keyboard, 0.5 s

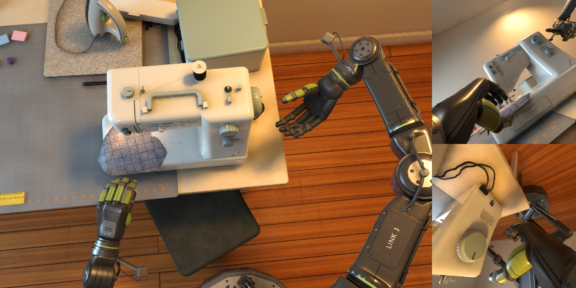R 168 815 311, -88 -9 -46, 5 96 -27, 87, tips 15 -4 124, 21 98 125, 4 98 125, -12 99 122, -28 98 106. L -212 955 149, 20 53 82, -10 85 -52, 33, tips 15 -23 125, 21 -71 125, 4 -71 125, -12 -71 122, -27 -73 109. Camera 1050, 1 96 28, 100 -1 0

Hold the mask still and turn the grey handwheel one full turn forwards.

R> a2 f4 w5 k4 e3 x1 L> a4 f7 w7 i2 e2
